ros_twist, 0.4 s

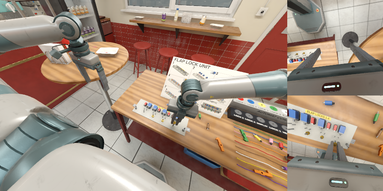R 435 4 58, 0 0 -100, 15 -99 0, 15. L 348 449 230, 0 0 -100, 0 100 0, 128. Base. Camera 124 40 575, 59 32 -74, 48 -88 0

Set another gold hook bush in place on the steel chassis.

right_twist: {linear: {x: 0.000, y: -0.001, z: -0.002}, angular: {x: 0.00, y: 0.00, z: 0.00}}
right_gripper: {position: 0.000}
left_twist: {linear: {x: 0.000, y: 0.000, z: 0.000}, angular: {x: 0.00, y: 0.00, z: 0.00}}
left_gripper: {position: 0.128}
cmd_vel: {linear: {x: 0.000, y: 0.000}, angular: {z: 0.000}}
